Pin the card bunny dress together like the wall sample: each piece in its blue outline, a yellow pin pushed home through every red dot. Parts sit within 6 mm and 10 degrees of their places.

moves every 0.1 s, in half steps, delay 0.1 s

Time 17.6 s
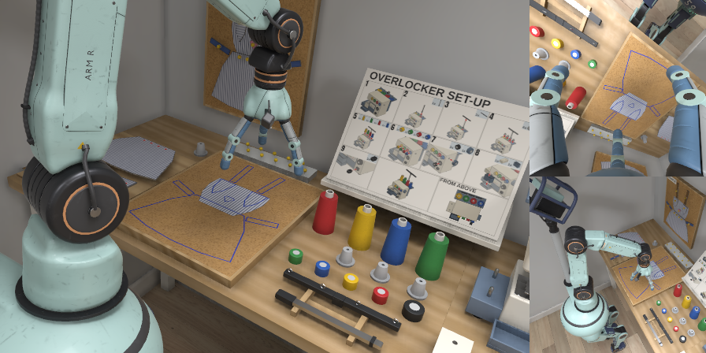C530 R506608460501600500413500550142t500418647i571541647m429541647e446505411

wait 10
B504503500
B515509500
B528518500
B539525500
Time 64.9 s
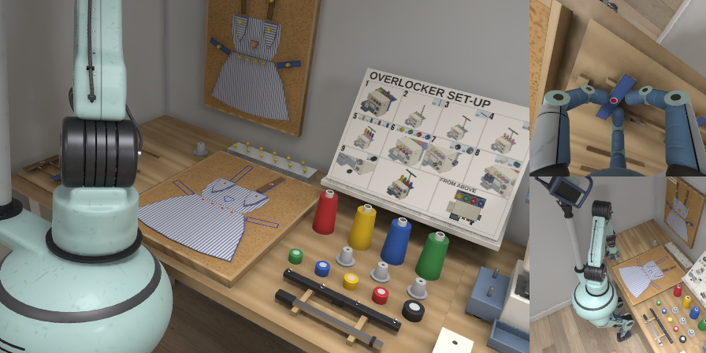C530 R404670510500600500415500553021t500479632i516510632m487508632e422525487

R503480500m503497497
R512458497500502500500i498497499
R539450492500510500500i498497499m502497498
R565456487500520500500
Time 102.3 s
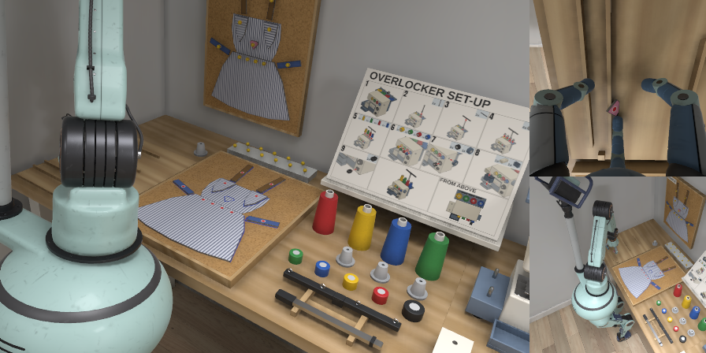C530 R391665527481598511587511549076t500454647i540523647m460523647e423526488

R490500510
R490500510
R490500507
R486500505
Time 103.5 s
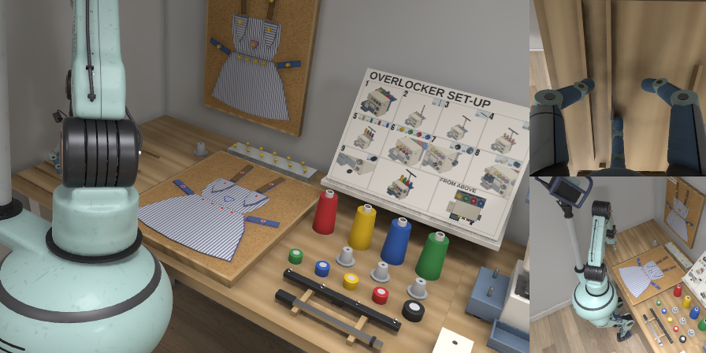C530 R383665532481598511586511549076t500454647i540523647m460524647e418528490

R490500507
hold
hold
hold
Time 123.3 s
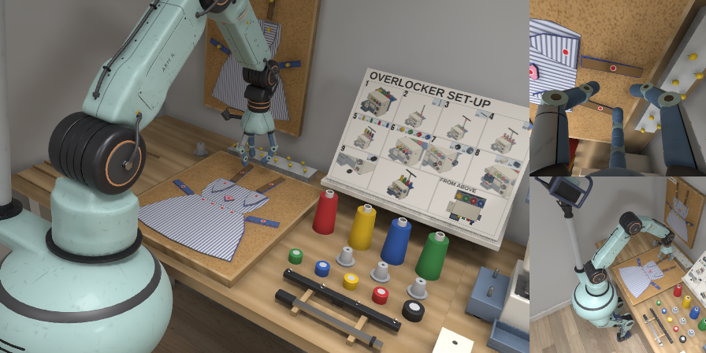C530 R504654549503600505567495574038t500466647i522512647m480512647e470535489

R512500530501490498500t500513499i496498499
R512500530501488498500t500503499i495497498m506497498
R514502528502488497500t500502500i499499500m501499500
R514502528502490497500t500501500i498499500m501499500
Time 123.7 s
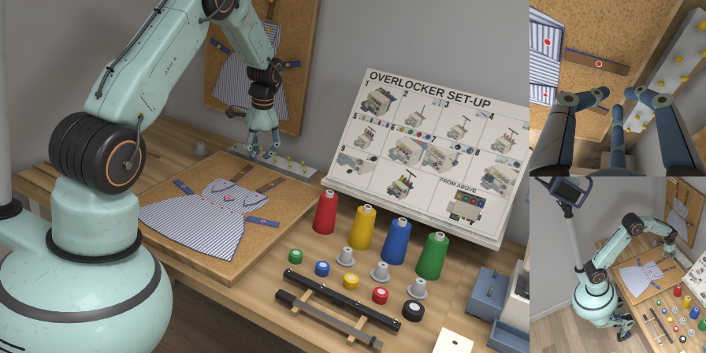C530 R507654555503600506560493580023t500478646i515509646m485509646e471539492

R514502528501492498500t500505499i496498498m504498498
R512502527500492500500t500502500i500501500m499500500
R512502527503494500500t500502500i497498499m503498499
R510504526503496500500t500500501i503502502m497501502
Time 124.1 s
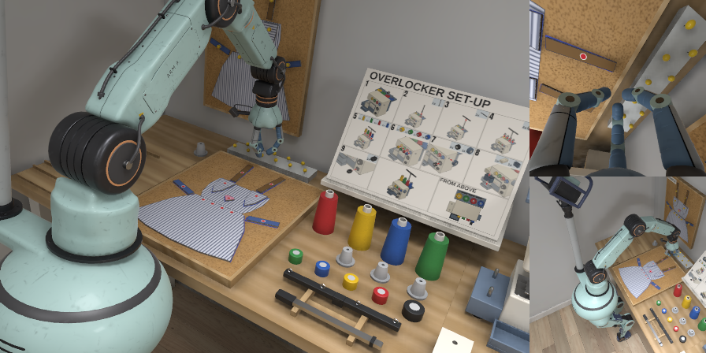C530 R510654561504600506555492583018t500480646i513508645m486508645e472543495

R510504523501496498500t500501500i499499500m501500500
R510504523t500501500i503501501m498502501
R510504523500498500500t500501500
R511504521500498500500
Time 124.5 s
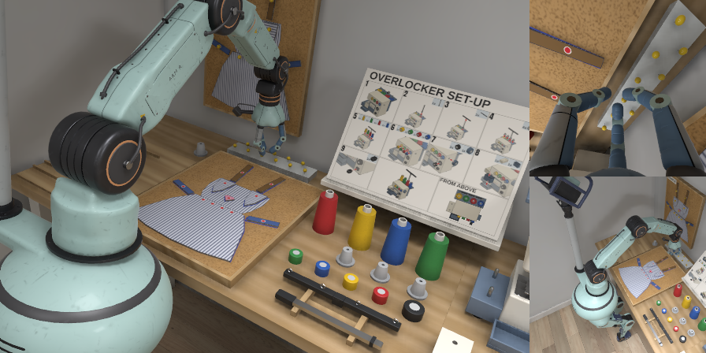C530 R512655566504600507553492585019t500481646i515508646m486509646e474547497

R511504521i501501500
R510504520
R509504522
R507504520
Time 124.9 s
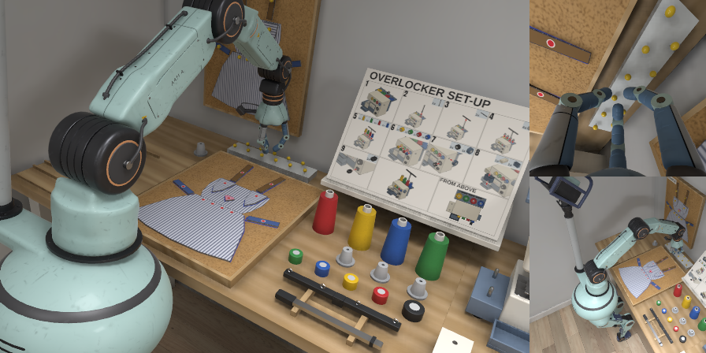C530 R514656571504600507552492585020t500482646i516509646m485509646e475552500

R510504520
R510506520
R510506520
R508504519
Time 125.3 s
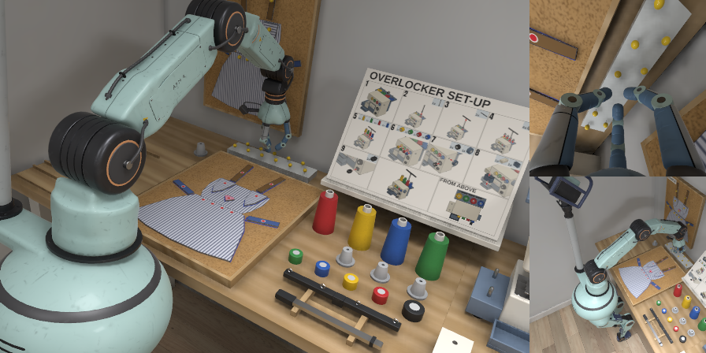C530 R516657576504600507552492585021t500482646i516509646m485509646e476558502

R508504519
R508504519
R506504512
R502502504
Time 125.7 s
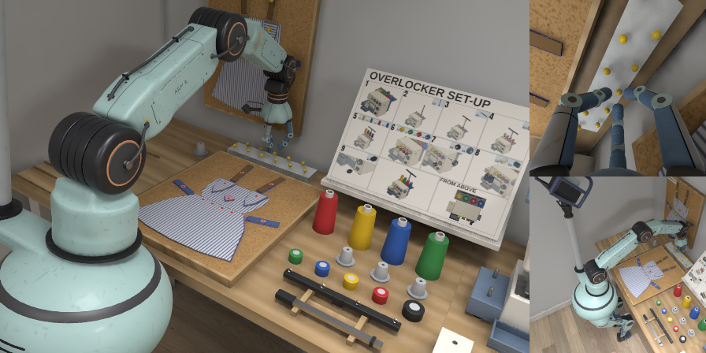C530 R518658580504600507552492585021t500482646i516509646m485509646e477562504

hold
hold
hold
R502512501
R503524502500498500500
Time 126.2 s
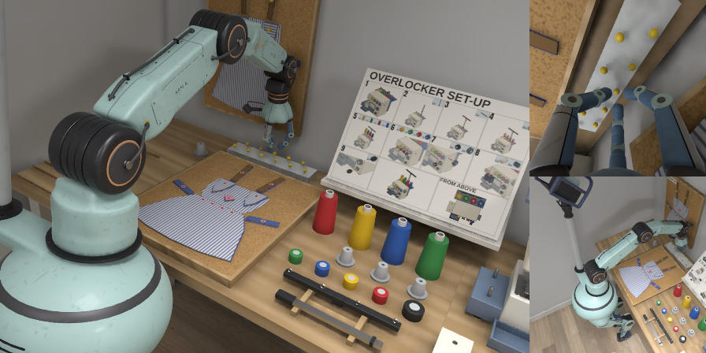C530 R518658580504600507552491585021t500482646i516509646m485509646e477563505

R503530502
R503528500
R501516498
R500504500
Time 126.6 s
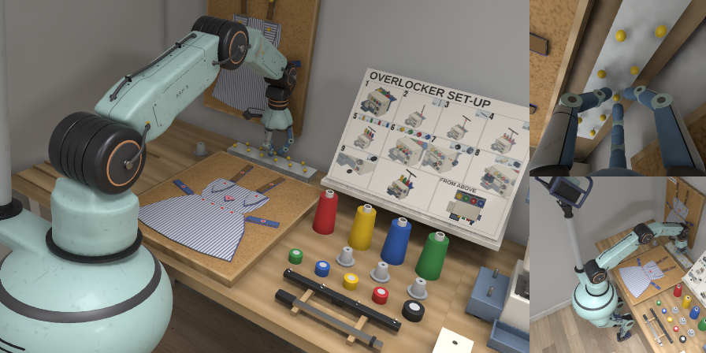C530 R519664580504600507551492585021t500482646i516509646m485509646e478566506

hold
Rt500504500i496498500m504497500
hold
Rt500505500i496498500
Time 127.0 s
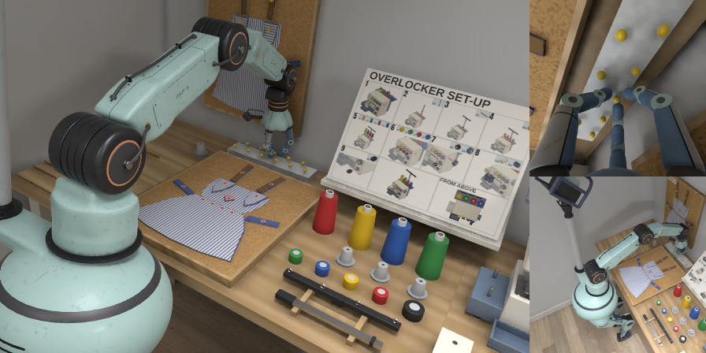C530 R519664580504600507551491585015t500484646i514508647m487508647e478566506

Rt500505500i496497500m504497500
Rt500504500i496497500m504498500
Rt500505500i496497500m504498500
Rt500501499i498499499m502499499
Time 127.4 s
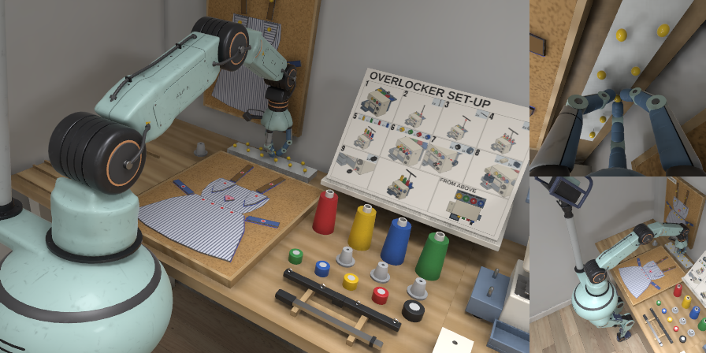C530 R519664580504600507551491585009t500488647i511506647m489506647e478566506

Rt500505497i493497496m507496496
Rt500509495i488494492m512493492
Rt500511494i486492491m514491491
hold
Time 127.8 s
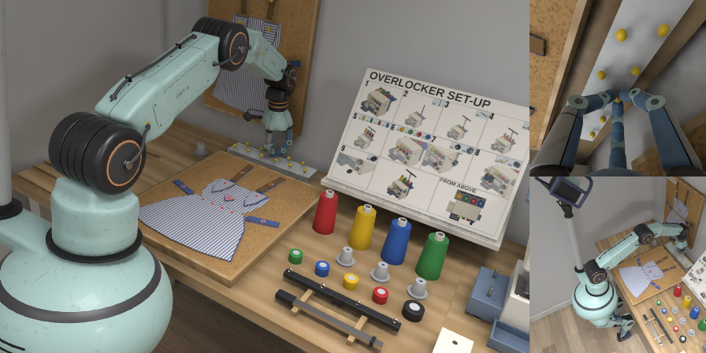C530 R519664580504600507551491585006t500489646i510505646m490506646e478566506

hold
hold
hold
R495500491
R491500483
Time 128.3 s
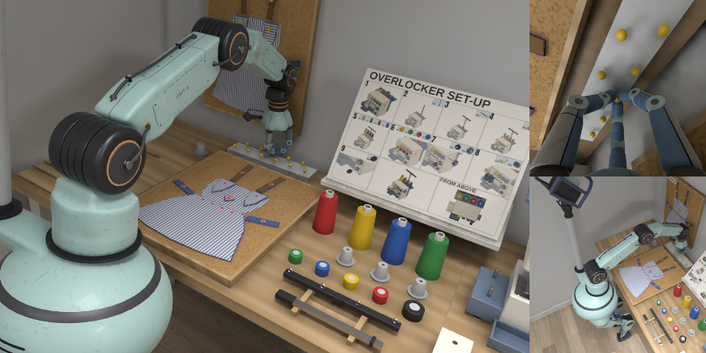C530 R519664579504600507551491585006t500490646i510506646m490506646e478565505

R487500477t500507497i489494494m512493493
R486502479t500507497i488493493m513492492
R495502491t500508496i487493492m514492491
R502502504t500506497i490494494m511494494
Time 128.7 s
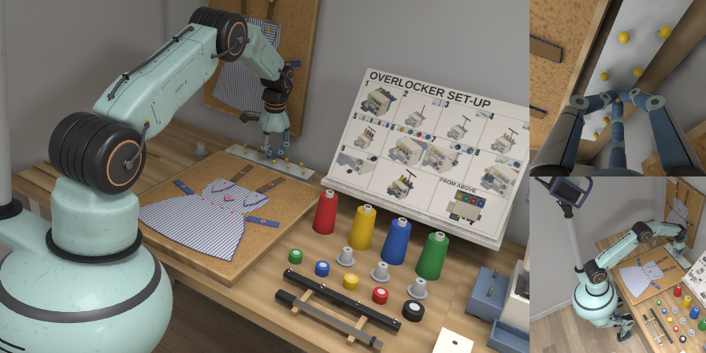C530 R516664576505600508551491585005t500490646i510506646m490505646e477561504

Rt500502499i497498498m504498498
Rt500499500i501501500m499501500
Rt500497500i503502500m497502500
Rt500495500i504503500m495503500
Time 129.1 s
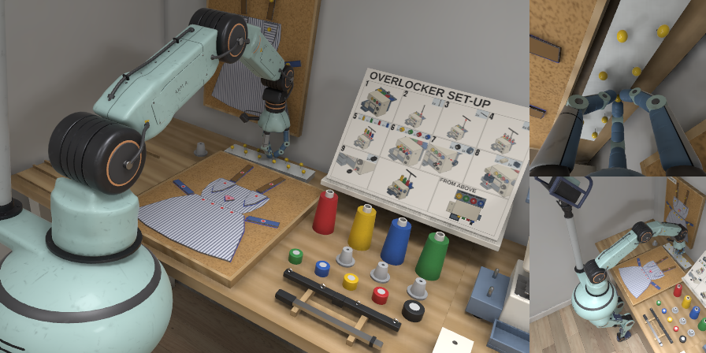C530 R517664577504600507551491585009t500489646i511507646m489506646e477562504

Rt500493500i505503500m495503500
hold
hold
R502498501
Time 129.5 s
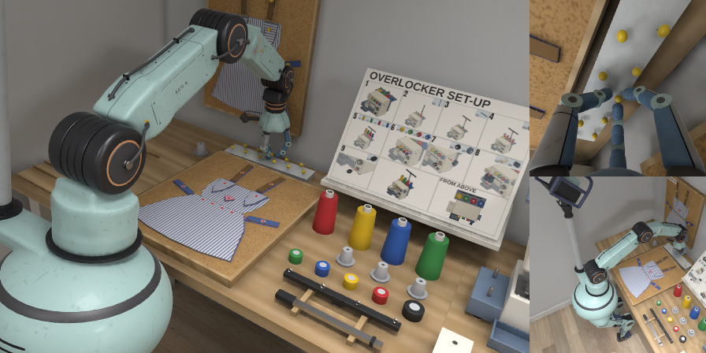C530 R517664577504600507551491585020t500482646i516509646m484509646e477562504

R502486501499500502500t500500501
R503474502495500504500
R502468504495500504500
R502474504495500504500
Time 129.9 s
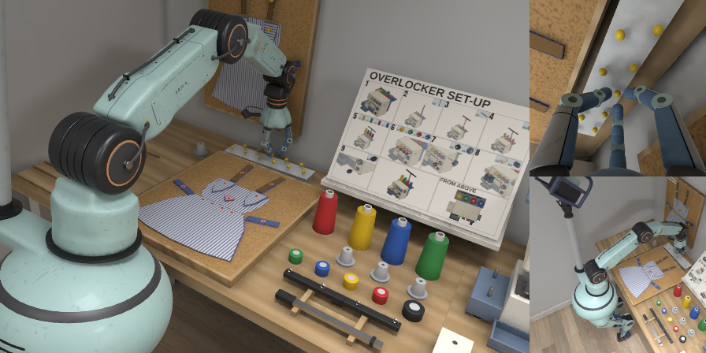C530 R517660577503600505551495586021t500482647i516510646m484509647e477562504

R500482503
hold
hold
hold
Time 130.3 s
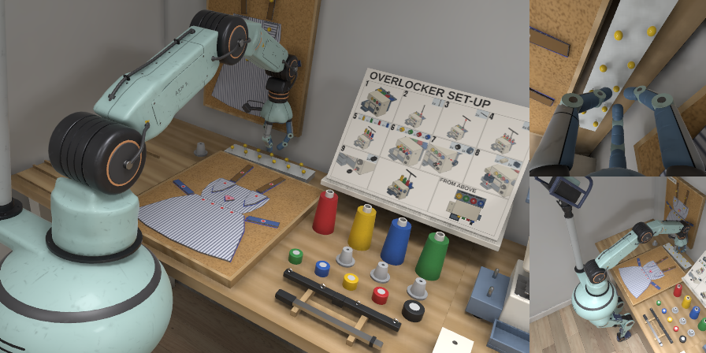C530 R517657577502600503551496586021t500482647i516510646m484509647e477563504

R500514500
R500526500498500499500
R498530499
R498526499500502500500
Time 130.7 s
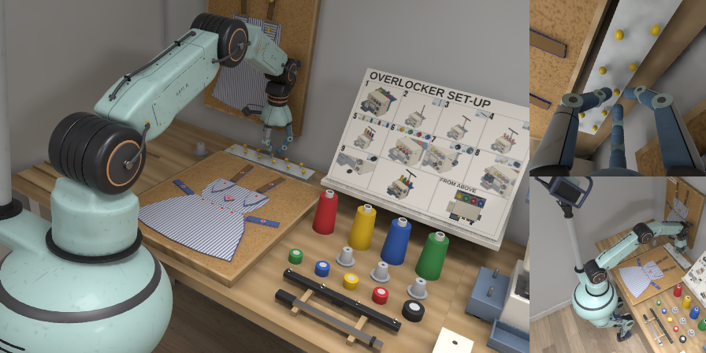C530 R517662577502600503551497586021t500482647i516510646m484509647e477565505

R500514497
hold
R500500500
Rt500506500i496498500m504498500
hold
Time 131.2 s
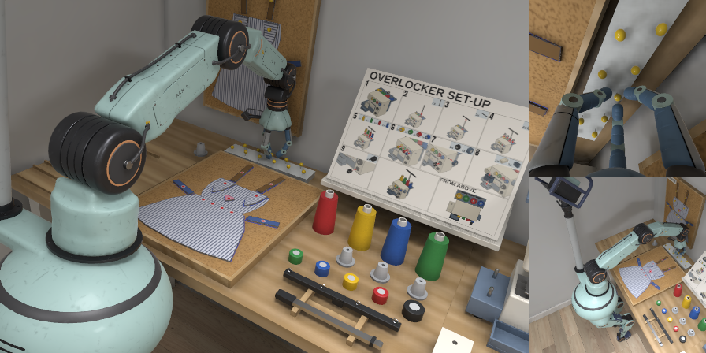C530 R517664577502600503552496585021t500482647i516510646m484509647e478566505

Rt500506500i496498500m504498500
Rt500506500i496497500m504497500
Rt500506500i496497500m504497500
Rt500500499i496497500m504497500
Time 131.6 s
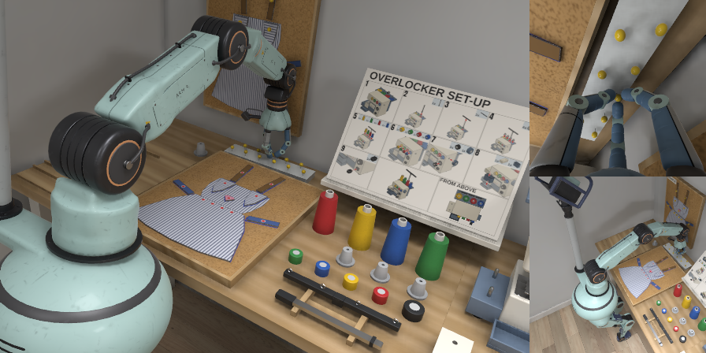C530 R517664577502600503552496585009t500489647i512507647m488507647e478566505

Ri500500499m505497500
Rt500506498i496498498m504498498
Rt500510496i492496495m507497495
Ri491495496m507496495
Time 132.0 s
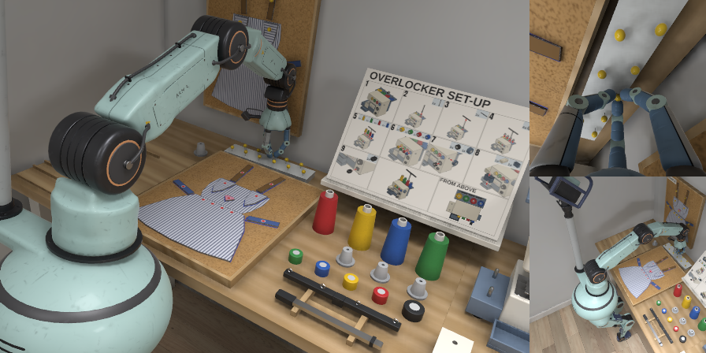C530 R517663577502600503552496585007t500489647i511506647m490505647e478566505

Rt500509496i491494495m508495495
Ri491494495
Rt500509496i490493494m510494494
Rt500510495i489493493
hold
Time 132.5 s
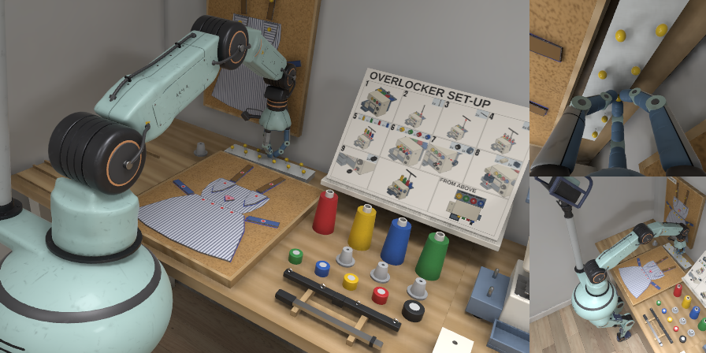C530 R517663577502600503552497585005t500491647i510506646m491505646e478566505

hold
R502498501m511494494
R502492501
R502484501
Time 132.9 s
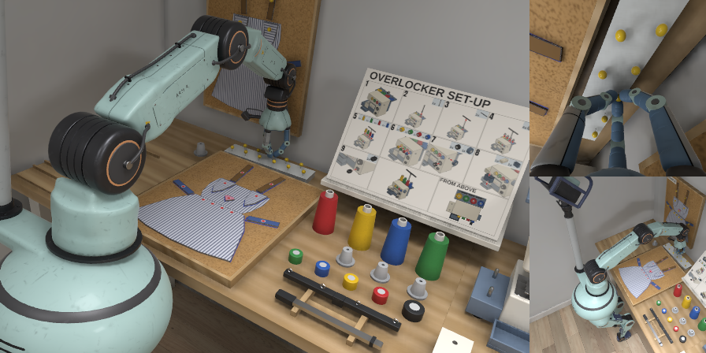C530 R517663577502600503552497585005t500491647i510506646m491505646e478565505

R500480500
R500478500
R500478500
R500484500
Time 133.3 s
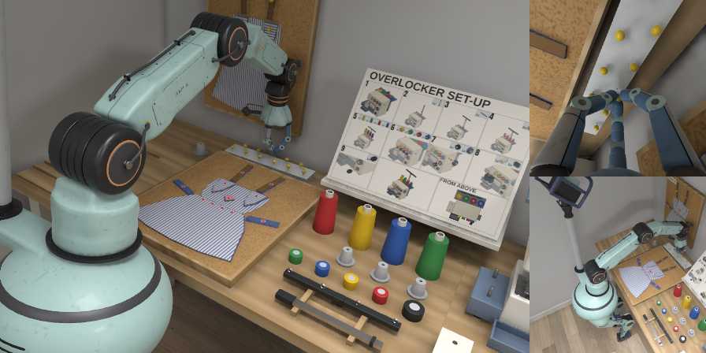C530 R517659577502600503552496585005t500491647i510506646m491505646e477563504

R500490500
hold
hold
hold
